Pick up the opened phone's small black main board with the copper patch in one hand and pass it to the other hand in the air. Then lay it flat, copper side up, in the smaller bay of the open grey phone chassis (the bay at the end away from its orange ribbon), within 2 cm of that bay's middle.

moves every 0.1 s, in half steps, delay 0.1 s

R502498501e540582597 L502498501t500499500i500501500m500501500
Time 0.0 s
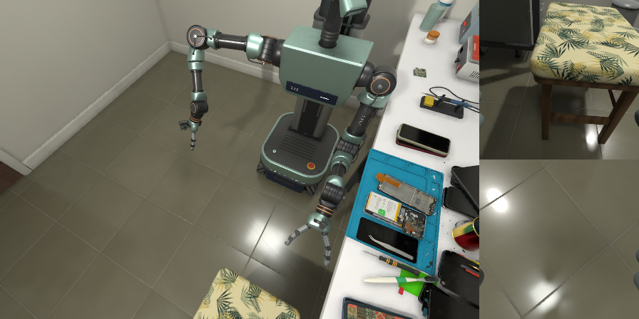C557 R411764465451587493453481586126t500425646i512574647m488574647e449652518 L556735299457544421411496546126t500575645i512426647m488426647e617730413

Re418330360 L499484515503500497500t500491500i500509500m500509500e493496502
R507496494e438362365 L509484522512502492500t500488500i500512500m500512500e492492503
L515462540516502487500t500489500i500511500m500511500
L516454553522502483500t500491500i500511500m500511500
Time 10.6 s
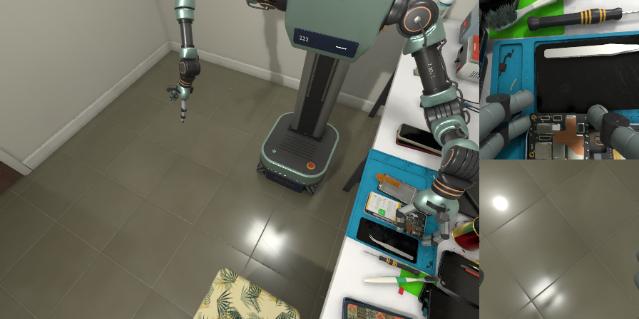C557 R416710464457589488457491590126t500425646i512574647m488574647e449594518 L617673298483588456416510553047t500533646i512470647m488468647e663651388

Lt500488497i500508498m500510498
Lt500489498
L502502501t500489498i500506499m500512498
Lm500513498
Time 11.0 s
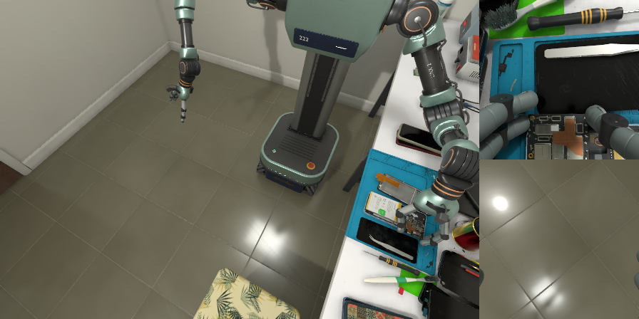C557 R416710464457589488457491590126t500425646i512574647m488574647e449594518 L617674298483588456416511553043t500531645i512475645m488467646e663651388

Li500503500m500514498
L502498501t500489498i500502500
L503492499
L503482499
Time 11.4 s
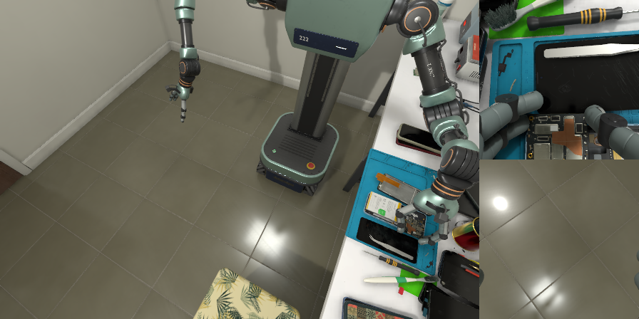C557 R416710464457589488457491590126t500425646i512574647m488574647e449594518 L617673298483588456416511553040t500530645i512479645m488467647e663651388

L504472501i500501500m500516497
L503462503
L501456503
L500458500
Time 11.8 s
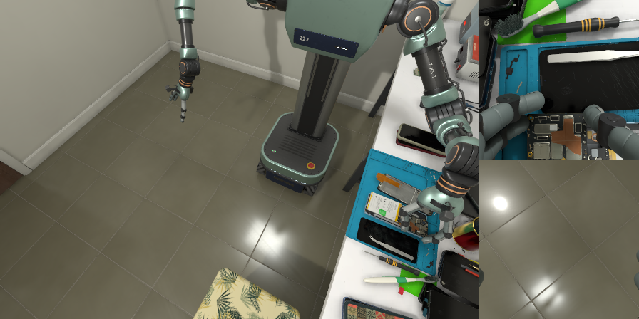C557 R416710464457589488457491590126t500425646i512574647m488574647e449594518 L617668298484588456416511553039t500530645i512480645m488467647e663649386

L502466501
L502478501
hold
hold
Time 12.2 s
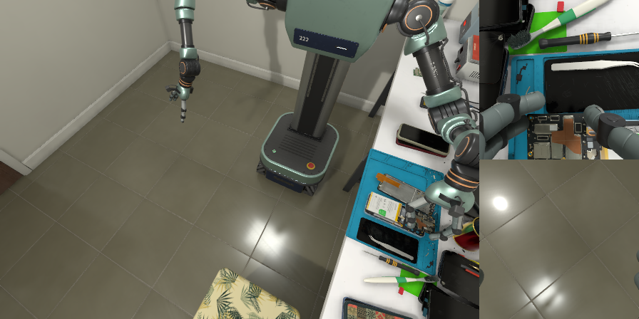C557 R416710464457589488457491590126t500425646i512574647m488574647e449594518 L617661298484588456416511553039t500530645i512480645m488467647e663647384

hold
L487496482501514503500
L470492465505528504500
L449498453504542506500
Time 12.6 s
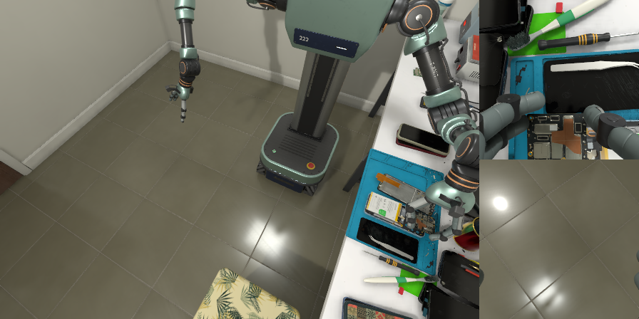C557 R416710464457589488457491590126t500425646i512574647m488574647e449594518 L616661296481589457418510556039t500530645i512480645m488467647e661647383

L435506452503550510500
L424508458500554511500
L414508467496556511500
L407506480494554511500
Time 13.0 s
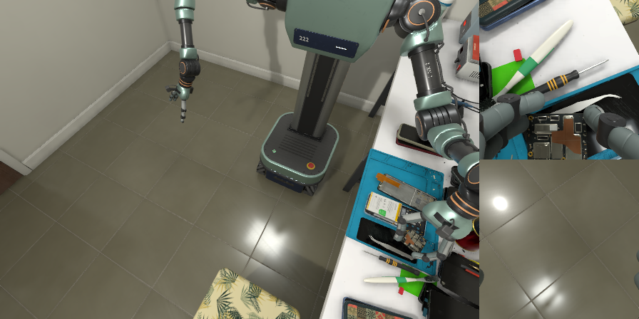C557 R416710464457589488457491590126t500425646i512574647m488574647e449594518 L602662286463588471443503582039t500530645i512480645m488467647e645643373

L402502488491554512500
L399498496489554513500
L401498503487552512500
L414498508488544510500
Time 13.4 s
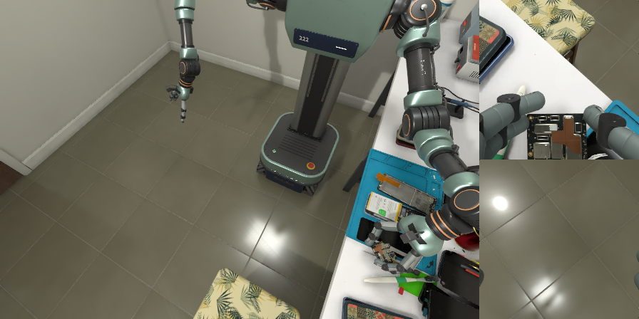C557 R416710464457589488457491590126t500425646i512574647m488574647e449594518 L580663283446583485480505598039t500530645i512480645m488467647e629635367

L434498511490534509500
L453500510493524508500
L471504508496514505500
L490502505497506501500
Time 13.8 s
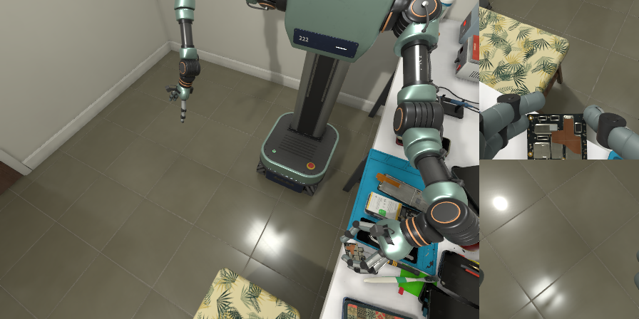C557 R416711464457589488457491590126t500425646i512574647m488574647e449594518 L564663285437578495507511599039t500530645i512480645m488467647e619628365

hold
hold
hold
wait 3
L503498503
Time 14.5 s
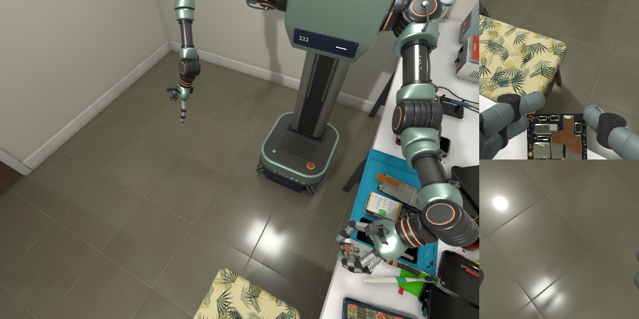C557 R416711464457589488457491590126t500425646i512574647m488574647e449594518 L562664286437577496509512599039t500530645i512480645m488467647e618628365

hold
hold
hold
L504510501
L504524501499500502500
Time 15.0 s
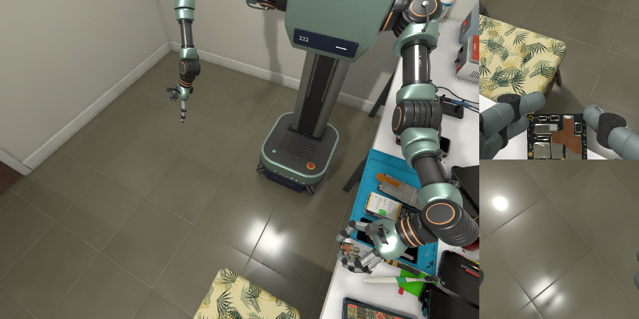C557 R416711464457589488457491590126t500425646i512574647m488574647e449594518 L562664286437577496509512599039t500530645i512480645m488467647e619628365

L504532501
L504530501
L503522503
L503516503
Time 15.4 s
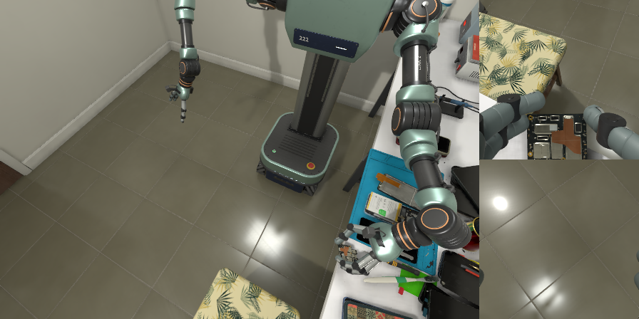C557 R416711464457589488457491590126t500425646i512574647m488574647e449594518 L563670286436577496509513599039t500530645i512480645m488467647e619629365

L501512503
L497510501
L497510503
L499506504
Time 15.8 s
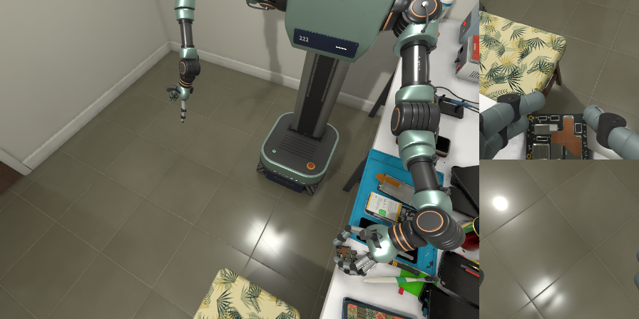C557 R416711464457589488457491590126t500425646i512574647m488574647e449594518 L562674286436577496509513599039t500530645i512480645m488467647e618629365

L501506503
hold
Lt500491498m500514497
hold
